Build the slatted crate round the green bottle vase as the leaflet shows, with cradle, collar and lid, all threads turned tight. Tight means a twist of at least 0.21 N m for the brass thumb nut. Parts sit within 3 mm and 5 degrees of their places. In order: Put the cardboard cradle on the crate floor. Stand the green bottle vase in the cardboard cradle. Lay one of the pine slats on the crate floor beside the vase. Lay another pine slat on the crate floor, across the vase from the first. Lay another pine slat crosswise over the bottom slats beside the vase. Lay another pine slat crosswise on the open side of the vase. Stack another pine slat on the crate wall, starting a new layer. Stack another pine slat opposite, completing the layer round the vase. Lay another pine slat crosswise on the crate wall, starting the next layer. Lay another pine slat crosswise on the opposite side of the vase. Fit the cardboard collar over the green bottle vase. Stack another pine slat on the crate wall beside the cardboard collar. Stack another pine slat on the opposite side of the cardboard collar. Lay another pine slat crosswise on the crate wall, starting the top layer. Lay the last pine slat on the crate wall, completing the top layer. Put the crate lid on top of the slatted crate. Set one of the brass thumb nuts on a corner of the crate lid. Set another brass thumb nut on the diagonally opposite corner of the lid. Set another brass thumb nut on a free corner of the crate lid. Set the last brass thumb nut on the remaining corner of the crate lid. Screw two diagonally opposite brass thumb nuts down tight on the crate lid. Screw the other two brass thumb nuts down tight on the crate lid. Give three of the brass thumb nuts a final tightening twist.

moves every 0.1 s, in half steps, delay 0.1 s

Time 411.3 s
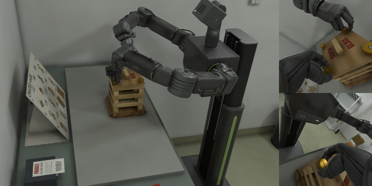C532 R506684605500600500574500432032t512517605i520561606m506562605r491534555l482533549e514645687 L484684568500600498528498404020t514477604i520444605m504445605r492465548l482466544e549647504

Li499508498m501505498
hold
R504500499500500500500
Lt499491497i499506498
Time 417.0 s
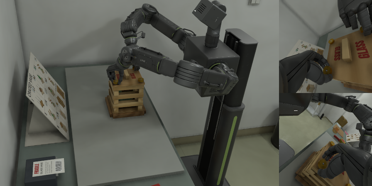C532 R506683605500600501544501410033t512517605i520562606m505562605r492533555l482533550e518644693 L484684568501600499568499427021t513478604i520445605m505445605r492465548l482465543e554641501

R503506501499424498500 L503498501503618501500e446562535
R504506499499456498500 L504498502503612501500
R504504499 L504498502503584501500
R503502501
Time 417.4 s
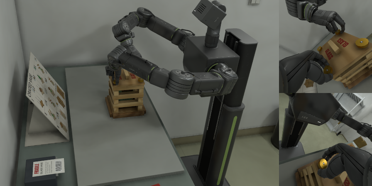C532 R506684605500600500575500434033t512517605i520562606m505562605r492533555l482533550e514646686 L484684568500600500514500401020t515478604i520444605m505445605r492465548l482465543e546649506

Lt497489497i499507498m500504499r500499499
hold
hold
hold
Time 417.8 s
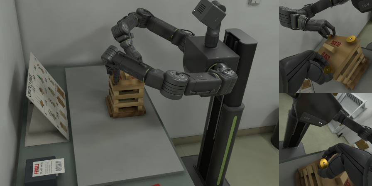C532 R506684605500600500576500435033t512517605i520562606m505562605r492533555l482533550e514646686 L484684568500600501500501400020t515478604i520444605m505446605r492464547l482465543e545650508

Rt500503500i500495500m500497500 L504498502500498500500t497491498i499505499m500502499
Rt500506500i500493500m500495500 L504498502500494500500t499497500i500502500m500501500e501490502
R503500501499502503500i500493500m500495500 L504494502500486500500t500501500i500499500m500499500e507488495
R503500501499506503500t500505500i500493500m500495500 L503492501500474500500i500498500m500498500
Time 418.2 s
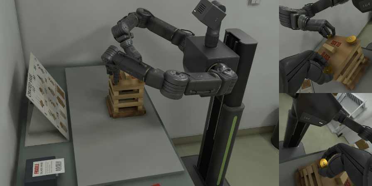C532 R506684605500600500576500435024t512521605i520556606m505558605r492533555l482533550e514646686 L484684568500600501503501400022t514480605i520444605m505445605r492464547l482465543e545649508

R503500501500514500500t501500500i500498500m500495500 L503492501498454501500t500501500i500497500m500498500
R503500501500528500500m500494500 L503492501500436500500t500501500i500497500m500497500
R503500501500556500500t501506499i499494498m500499499e525490536 L503492501500424500500t501503500i500496500m500496500e538460471
R501500502500586500500t501512497i499492498m500498498r500501498l500500498 L503496501500418500500t501503499e540450477
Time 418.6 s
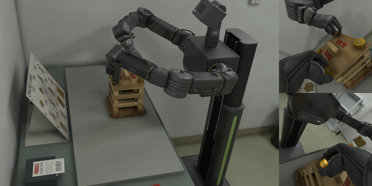C532 R506684605500600500566500425022t512520605i520555606m505555606r492533555l482533550e515645689 L484683568500600500531500405028t514482605i520440605m505442605r492464547l482465543e550646504

R501498502500608500500t502516495i499491497m500496497r500500497l501500498 L503496501500416500500t500501500m500497500r500500501l500500501
R504498502500618500500t503515496m500495498 L504498499501414502500t499500500r500501504l500501503
R503498501498622501500m500494498r500500498l501501498e556458546 L503498501501414502500t498499500r500503504
R504498499498622501500t504512497i498490497r500500498 L503498501501414502500r500502505l501501504e530420526
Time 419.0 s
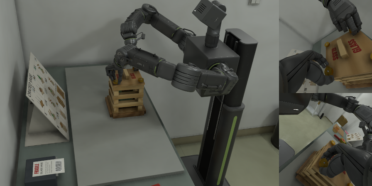C532 R506685605500600502513502401020t511523604i521555606m505555605r492534553l483533548e523641698 L484683568500600500570499429032t514483605i520438605m505439605r492465550l481466545e556636502

R504498499498622501500r500500498l500500498 L503498501501414502500t499500500r500500503
R504498499498622501500 L503496501501414502500r500500503l500500502
R504498499498624501500t504513497r500500498l500500498 L503498501501414502500l500500501
R503498501498624501500e516426453 L503498501500414500500r500500502l500500501e508430572
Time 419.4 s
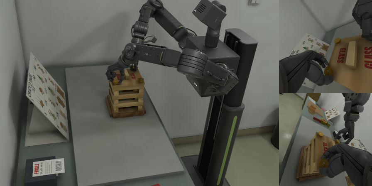C532 R506685605501600502450502413020t511522604i521554606m505555605r492534550l482533546e530630698 L484683568500600500594500467032t513483605i520438605m505439605r492466554l482467548e559623509

R503498501499624503500t505513497r499500498l500501498e504432434 L503500501500414500500l500500501
R503498501499624503500 L502500499498416501500r500500501l500500501
R504498499501624504500e501420392 L502502499498438501500
R504498499501620504500r500501499l500501499e509418382 L502504499
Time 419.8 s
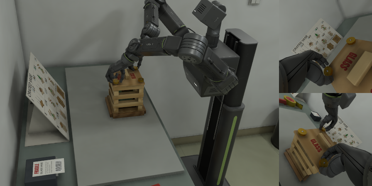C532 R506685605502600500407502462020t511523604i522554606m505555605r491534549l482534544e531619687 L484684568500600500600500510032t513483605i520438605m505439605r492466555l482467549e559615520

R504498499501588504500 Ll501501501
R504498499502554503500 L504502499
R503498501501524502500
Rt507513497r500501499
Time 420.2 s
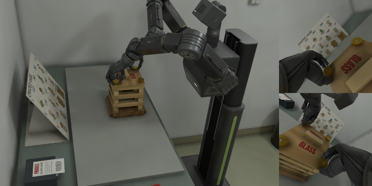C532 R506684605500600500400500499020t510523604i522554606m505556605r492534548l482535543e532611676 L484684568500600500599500516032t513483605i520438605m505439605r492466555l482468550e559614522

hold
hold
R503498501500500500500
hold
Rt508514496i497490497r500501500
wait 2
Rt506510498i498493498m500495498 Lt499496500i500504500m500503500
Rt501503500i500498500m500499500 L502500499501502502500t499495500i500505500m500505500
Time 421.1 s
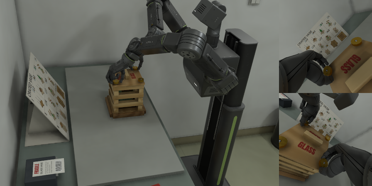C532 R506684605501600500400501500020t511522604i521554606m505556605r492536547l482535543e532611676 L484684568500600500599500516032t513483605i520438605m505439605r492466555l482468550e559614522

R503500501501498502500t500499500i500501500m500501500 L502500499501504502500t500495500i500505500m500505500
R503500501501494502500t500499500i500501500m500501500 L502500499500506500500t500495500i500505500m500505500
R503498501501484502500t500498500i500502500m500502500 L503498501500514500500t500501500i500505500m500505500
R502494499500472500500t500498500i500502500m500502500 L503498501500528500500t500498499i500501499m500501499
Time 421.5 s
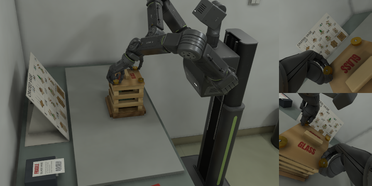C532 R506684605500600500400500498024t511520605i522556606m505557605r492536547l482535543e532612676 L484684568500600500599500514023t513479605i520444606m505444606r492466555l482468550e559615521

R502492499500444500500t500495500i500507500m500505500r500499501l500500501 L503498501500556500500t501492498i500503499m500503498r500500499l500499499
R503490501498420501500t501497500i499505500m500504500r500498503e498550582 L504498499500580500500t501487497i499505499m500504498r500500497l500500498
R503490501498418501500m500502500r500497504l500498504 L503498501501580502500t501486497i499507498m500506498
R501492502498432501500t501500500r500499505l500499503 L502498499501568502500t499488497m500507498l501500498
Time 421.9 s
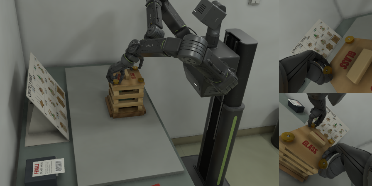C532 R506684605500600500405500469033t511517605i521562606m506562606r492534549l482535544e531618687 L484684568501600500599499485020t514477604i520445606m505444605r492466554l482467549e559621512

R501496502498448501500t501500500l501498503 L502498499501554502500t498488497m500507498r500500498l501499498
R502498499498456501500r500500502l501499502 L501498497503546501500r500500498
R502498499498460501500r500500502l501499502 L501498497502542499500t496488497r500500498l500500498e492538474
R502498499500456500500 L502498499502544499500
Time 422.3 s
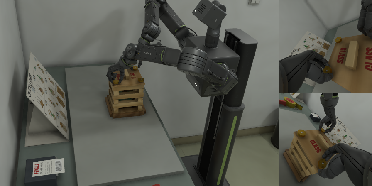C532 R506683605500600500418500442033t512517605i521562606m506562606r492533553l482532548e531623693 L484684568500600500590500456019t517477604i520446605m505445605r492466551l483467546e558628506

R503500501500436500500i499499499l500500501 L502498499500564500500t493488496r500500498l500500498
R502500499500416500500r500500501l500500501 L502500499500584500500
R502500499500514500500 L502500499500486500500t491488496r500499498l500499498
hold
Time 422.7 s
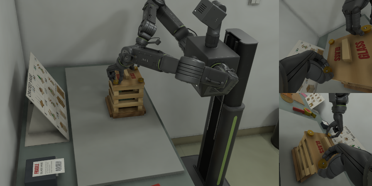C532 R506683605500600500442500419032t512517605i520561605m506562606r492533555l482532549e530630698 L484684568500600499571499429018t518477604i520446605m504445605r492466549l482467544e556636502

hold
hold
Lt493488496i500504499r499499499l500499499
R499502498 Lt496493498i500502499m500504498r500499499l500499500
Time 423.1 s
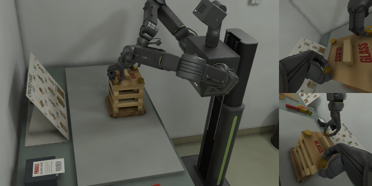C532 R506683605500600500425500434032t512517605i520561605m506562606r492533555l482532550e530626695 L484684569500600500584500447019t514477604i520447605m505444605r492466548l482466543e557630505

R499508498500496500500 Lt500499500i499500500m500501500r500500501l500500501
R499510498500490500500 L499500496t501500500i500499500m500499500r500501501l500501500
R499506498498480501500 L497500492501496502500t500501500i500498500m500498500l500501500
R502498499498462501500 L499500491501490502500t499501500i500498500m500497500
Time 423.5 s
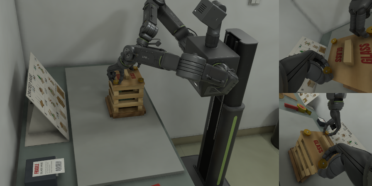C532 R505684605500600500427500432032t512517605i520561605m506562606r492533555l482532550e530627695 L484684568500600500585500447021t516479605i520446605m505444605r492466548l482466543e558630504

R502492499500426500500 L500498493501480502500t498502500i500497500m500497500e507480510
R503490501500392500500 L501494497500462500500t497503499i500495500m500496500r500500502l501500501
R500490500498370501500 L502490499500428500500t497503500i500494501r500500503l501501503
R498494501496360501500e456570496 L503490501500396500500t498502500i500496501r500501503e508414586
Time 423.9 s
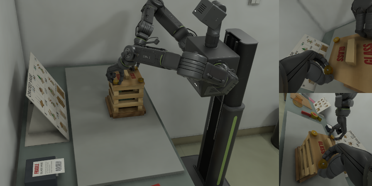C532 R506684605500600501458501409032t512517605i520561605m506562606r492533555l482532550e528635699 L484684567500600501591500458029t514482604i520441605m505440605r492466549l482466544e559625507

R500496500496356501500 L503492501500374500500i500499500r500501503l500501504e502412613
R502498499496354498500 L503492501499364503500l500500503e485434619
R503502498496352498500 L502494499499360503500r500500502e466470610
R502504496496368498500 L502498499497358502500l500500502
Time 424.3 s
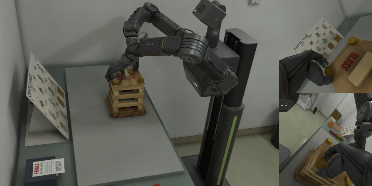C532 R505683605499600501533501405032t512517605i520561605m506562606r492533555l482532550e519643694 L484683567501600501598499521032t513483605i520439605m505439605r492467553l482467548e558614523

R504508495496408498500 L502502499497358502500r500500502
R502506496 L504506499496374501500e461502624
R504504499 L507508503498414501500
L507506503498452501500t500499500r500499501
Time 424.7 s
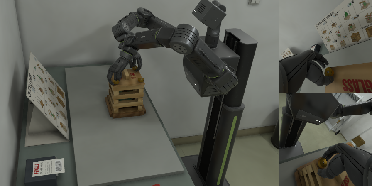C532 R505684605500600499573499432032t512517605i520561605m506562606r492533555l482532550e514646687 L483684567500600501559500581033t512484605i520439605m505439605r492467555l482467550e552614540

L506504501
hold
hold
hold
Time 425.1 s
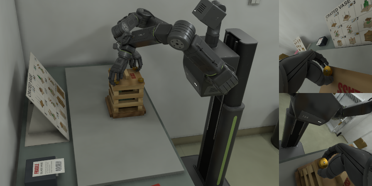C532 R505685605500600499574499433032t512517605i520561605m506562606r492533555l482532550e514646687 L484685567499600500548500588032t512483605i520439605m505439605r492466556l482467550e551614543

hold
L504500499500504500500t500495500i500503500m500505500
L506500498499506498500t500489500i500509500m500510500
Lt500496499i500501500m500502499
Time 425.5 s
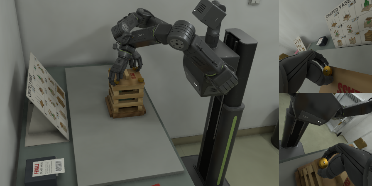C532 R505685605500600499574499433032t512517605i520561605m506562606r492533555l482532550e514646687 L484685568499600500548500588028t513481605i520440605m505441605r492466556l482467550e551614543

Lt501489497i499503499m500502498r500500498l500500499
L502500496500502500500t502480493i499506498m500506496l501500498
L502498496500506500500t502475491i499510497m500509496r500500497
L502498496500526500500l501500498
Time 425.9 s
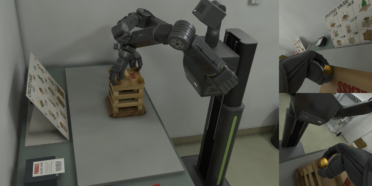C532 R505685605500600499574499433032t512517605i520561605m506562606r492533555l482532550e514646687 L484685568500600499550500587020t514477604i519444604m505444604r492466554l482467549e551614543

L501498494500550500500t501475491i499511497m500510497r500500498l501500498e517490461
L501498494500570500500r500500498l500500498
L502498496501576502500t499475490i499510497r500500498l500500498e516508421
L502498496501558502500r500500498l500500498
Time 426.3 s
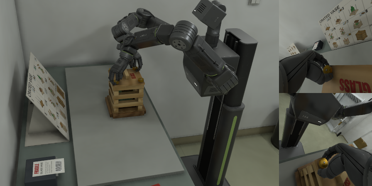C532 R505685605500600499574499433032t512517605i520561605m506562606r492533555l482532550e514646687 L484685568500600499570500572019t517478604i520445604m505446604r492466551l483467546e554613535

L501498497501536502500
Lt499475490m500507497r500500498l500499498
hold
hold
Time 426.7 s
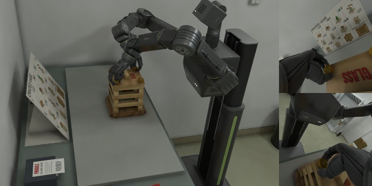C532 R505685605500600499574499433032t512517605i520561605m506562606r492533555l482532550e514646687 L484685567500600499583500556018t515477604i520444605m505448604r492466549l482467544e555614530

Lt498475491i499511497r499499499l500499499
L500498500500504500500
L500498500500524500500e496520462
L500498500500542500500
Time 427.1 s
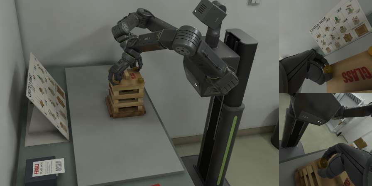C532 R505685605500600499574499433032t512517605i520561605m506562606r492533555l482532550e514646686 L484685567500600499584500554018t515477604i520444605m505448604r491465548l482466543e555615529

L500498500500542500500t497475490r500499499l500499500
hold
Li498513496m500505498r500499499
hold
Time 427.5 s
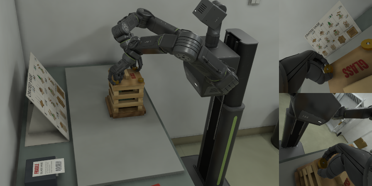C532 R505685605500600499574499433032t512517605i520561605m506562606r492533555l482532550e514646687 L485685567500600499592500539018t515476604i519443605m505448603r491465547l482465543e555617523

L498498501501504502500
hold
L498498501
L498498501500504500500
